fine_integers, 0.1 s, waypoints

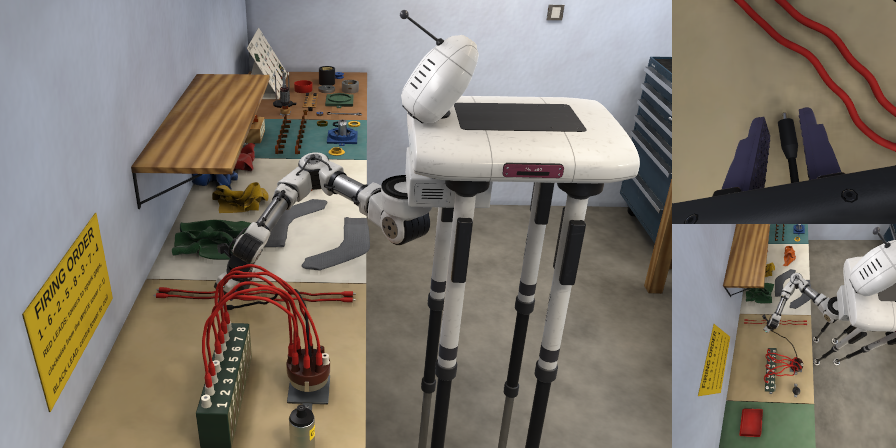R 738 13 39, 37 -22 -90, -54 -84 -1, 26. Base. Camera 344 1630 1202, 4 -87 -49, -100 -5 0
73807,1296,3917,28374,-8271,6519,2630,0,0,0

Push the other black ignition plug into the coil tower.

72840,1863,1374,28385,-8226,6540,2630,43,-36,-5
